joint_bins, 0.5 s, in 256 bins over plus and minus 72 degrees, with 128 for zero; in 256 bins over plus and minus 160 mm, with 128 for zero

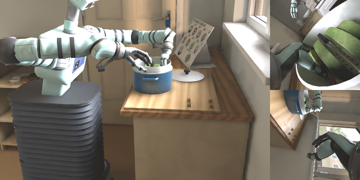R joints 97 122 -76 123 153 -27 -83, 519 -338 264, 76 0 -64, 22 94 26, 31, tips 13 18 105, 18 61 105, 3 62 106. L joints 80 57 -50 91 134 -78 -24, 560 92 106, 1 -16 -99, 0 99 -16, 79, tips 13 7 104, 17 -85 106, 3 -85 105. Torso joints 132. Base. Camera 648 -1375 589, -15 92 -37, 99 15 -3

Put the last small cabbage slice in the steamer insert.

128 128 128 128 128 128 128 97 128 128 128 128 128 128 128 128 128 126 127 128 128 126 130 126 203 128 128 128 128 128 128 128 128 128 128 128 128 128
